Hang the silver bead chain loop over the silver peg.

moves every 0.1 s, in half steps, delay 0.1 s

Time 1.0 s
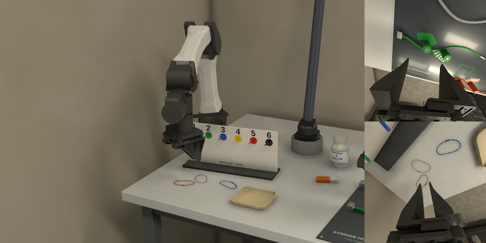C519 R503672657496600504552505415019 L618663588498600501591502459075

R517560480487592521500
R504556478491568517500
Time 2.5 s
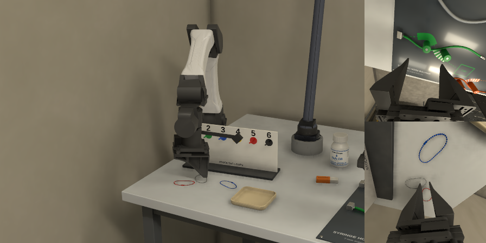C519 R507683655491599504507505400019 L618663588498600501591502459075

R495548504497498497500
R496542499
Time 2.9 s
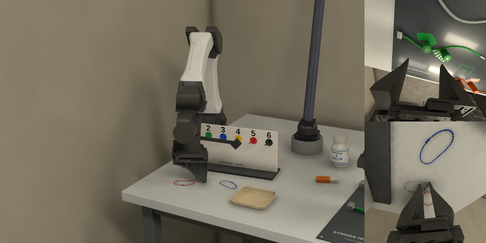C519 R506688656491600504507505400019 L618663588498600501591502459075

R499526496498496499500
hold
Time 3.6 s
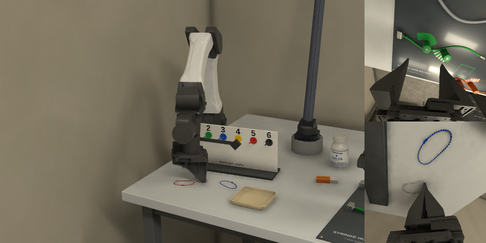C519 R506688655492600502508502400000 L618663588498600501591502459075

hold
R498492499498502501500
R498458492496506499500
R500422492497516497500
R500388492498528492500
R494356495498540492500
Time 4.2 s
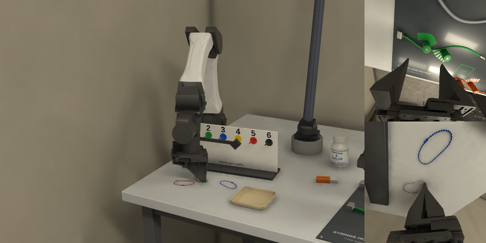C519 R506687655492600503508503400000 L618663588498600501591502459075

R489342514499548490500
R483350547504554486500
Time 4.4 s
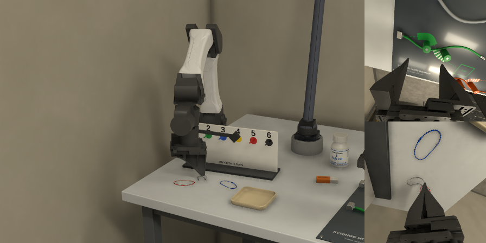C519 R505679652492600501502501400000 L618663588498600501591502459075

R477368582510554484500
R472402615517552480500
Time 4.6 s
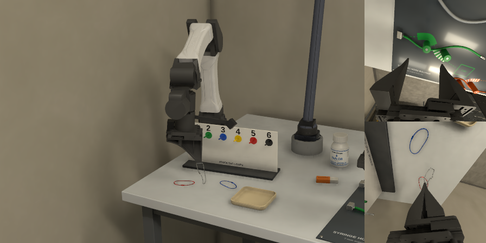C519 R503668652493600499491498400000 L618663588498600501591502459075

R474436635519548480500
R481462631517542480500
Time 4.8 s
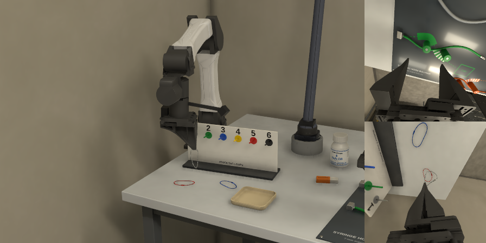C519 R500661658496600502478501402000 L618663588498600501591502459075

R493482615514534483500
R504498589509520487500
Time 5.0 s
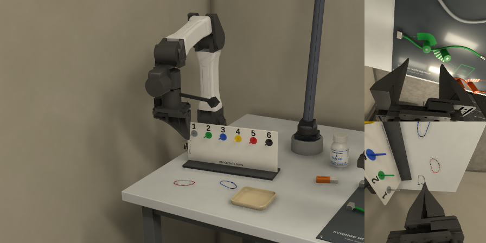C519 R495657666499600505466504406000 L618663588498600501591502459075

R507506557504510493500
R507504531499502496500
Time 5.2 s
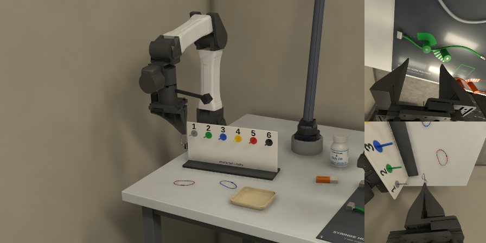C519 R494657674502600508458508409000 L618663588498600501591502459075

hold
hold
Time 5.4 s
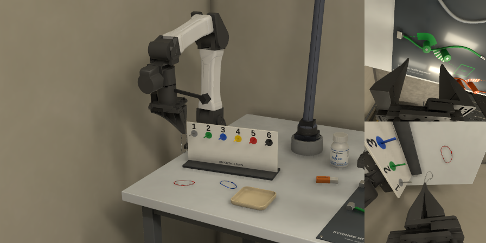C519 R494658677503600509457509410000 L618663588498600501591502459075

hold
hold
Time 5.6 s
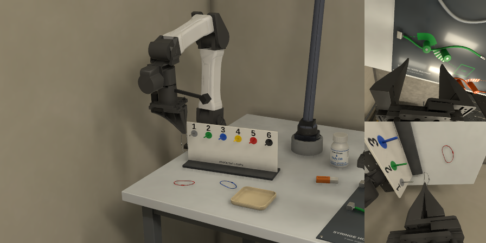C519 R494658677503600509457509410000 L618663588498600501591502459075

hold
hold
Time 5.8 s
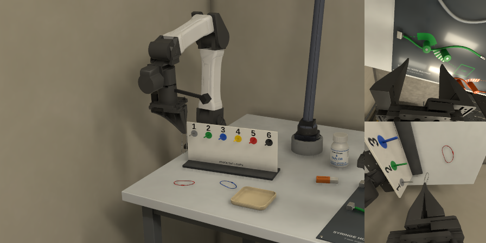C519 R494658677503600509457509410000 L618663588498600501591502459075

hold
hold
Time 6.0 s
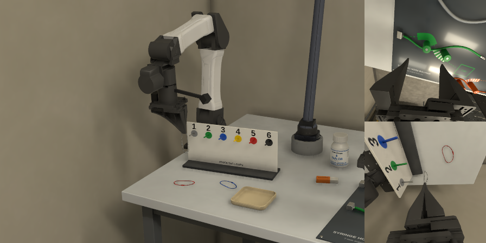C519 R494658677503600509457509410000 L618663588498600501591502459075

hold
hold
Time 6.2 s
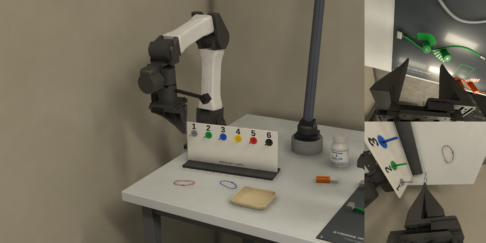C519 R494658677503600509457509410000 L618663588498600501591502459075

hold
hold
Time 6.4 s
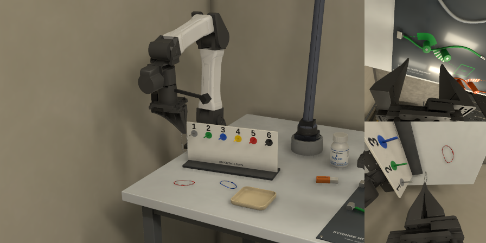C519 R494658677503600509457509410000 L618663588498600501591502459075

hold
hold
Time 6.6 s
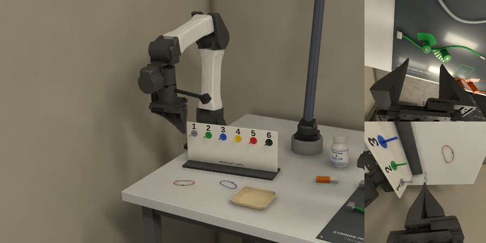C519 R494658677503600509457509410000 L618663588498600501591502459075

hold
hold
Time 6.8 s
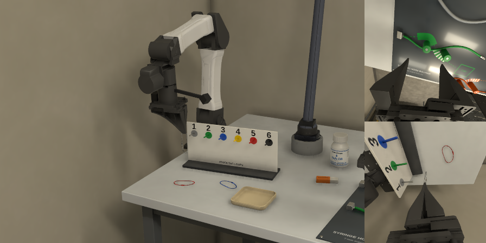C519 R494658677503600509457509410000 L618663588498600501591502459075

hold
hold
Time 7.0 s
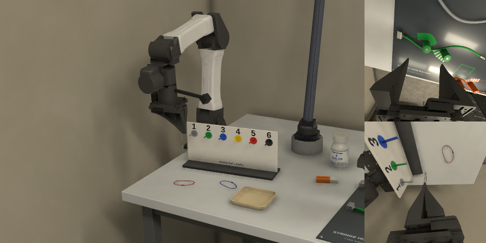C519 R494658677503600509457509410000 L618663588498600501591502459075

hold
hold
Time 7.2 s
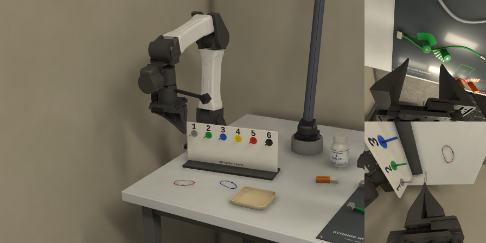C519 R494658677503600509457509410000 L618663588498600501591502459075

hold
hold
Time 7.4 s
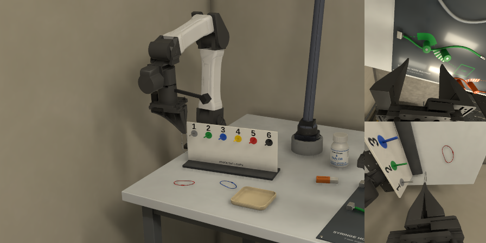C519 R494658677503600509457509410000 L618663588498600501591502459075

hold
hold
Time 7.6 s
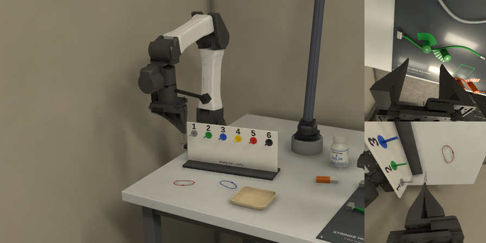C519 R494658677503600509457509410000 L618663588498600501591502459075

hold
hold
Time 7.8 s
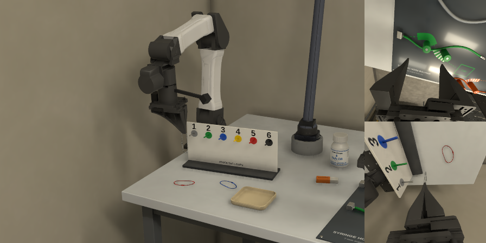C519 R494658677503600509457509410000 L618663588498600501591502459075

hold
hold
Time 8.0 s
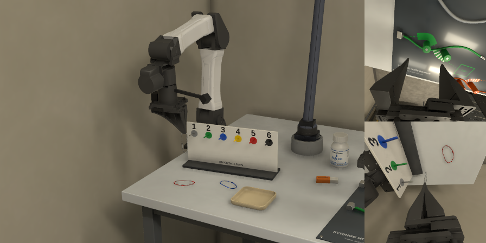C519 R494658677503600509457509410000 L618663588498600501591502459075

hold
hold
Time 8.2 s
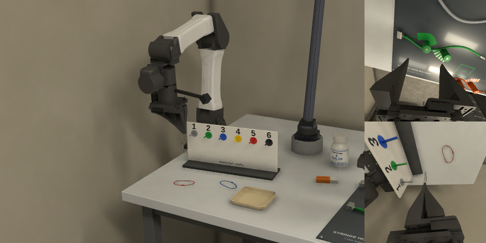C519 R494658677503600509457509410000 L618663588498600501591502459075

hold
hold
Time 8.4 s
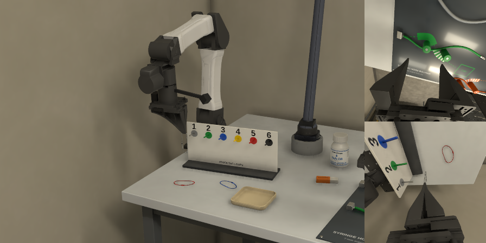C519 R494658677503600509457509410000 L618663588498600501591502459075

hold
hold
